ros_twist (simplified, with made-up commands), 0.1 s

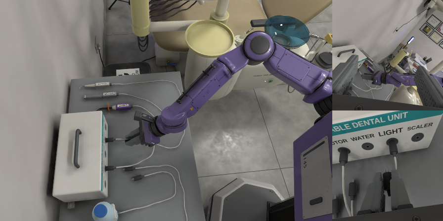R 687 -57 72, 70 25 -67, 34 -94 0, 15. L 486 251 410, 65 -76 -7, -66 -61 44, 94. Camera 501 264 931, 9 -48 -87, -97 -22 2

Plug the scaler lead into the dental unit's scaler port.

right_twist: {linear: {x: 0.132, y: -0.122, z: -0.021}, angular: {x: 0.00, y: 0.00, z: 0.00}}
right_gripper: {position: 0.000}
left_twist: {linear: {x: 0.000, y: 0.000, z: 0.000}, angular: {x: 0.00, y: 0.00, z: 0.00}}
left_gripper: {position: 0.094}
